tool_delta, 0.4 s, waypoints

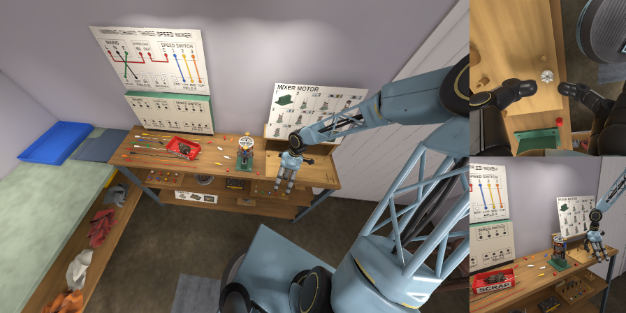R 280 766 445, 0 100 -1, -34 -1 -94, 31, tips 0 -28 158, 30 125 157, 0 26 160, -30 125 157. Camera 806, 0 81 58, 100 0 0

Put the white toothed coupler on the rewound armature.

R501500537500500500499t500500500m500500500r500500500
